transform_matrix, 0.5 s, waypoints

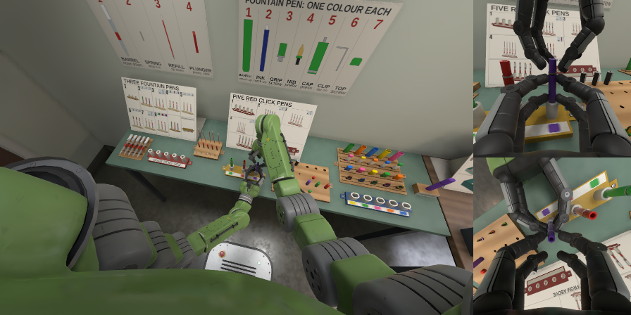R 542 -2 99, 0 0 -100, 47 88 0, 18, tips 19 -17 147, 18 17 146, -18 15 146, -18 -15 146. L 518 7 54, 99 -15 -2, -15 -99 0, 9, tips 19 12 146, 18 -12 146, -18 -12 146, -18 13 146. Base. Camera 99 15 838, 51 11 -86, 22 -98 0
right matrix: -0.883 0.469 -0.002 0.542 0.469 0.883 0.000 -0.002 0.001 -0.001 -1.000 0.099; gripper: 0.018; thumb: 0.019 -0.017 0.147; index: 0.018 0.017 0.146; middle: -0.018 0.015 0.146; ring: -0.018 -0.015 0.146
left matrix: 0.016 -0.148 0.989 0.518 -0.003 -0.989 -0.148 0.007 1.000 -0.001 -0.017 0.054; gripper: 0.009; thumb: 0.019 0.012 0.146; index: 0.018 -0.012 0.146; middle: -0.018 -0.012 0.146; ring: -0.018 0.013 0.146
base: 0.000 0.000 0.000

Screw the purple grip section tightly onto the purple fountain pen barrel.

right matrix: -0.801 -0.599 -0.003 0.540 -0.599 0.801 -0.005 0.017 0.005 -0.002 -1.000 0.100; middle: -0.018 0.017 0.146; ring: -0.018 -0.017 0.147
left matrix: 0.017 -0.148 0.989 0.518 -0.003 -0.989 -0.148 0.007 1.000 -0.001 -0.017 0.054; gripper: 0.000; thumb: 0.019 0.008 0.144; index: 0.018 -0.004 0.142; middle: -0.018 -0.004 0.143; ring: -0.018 0.006 0.143
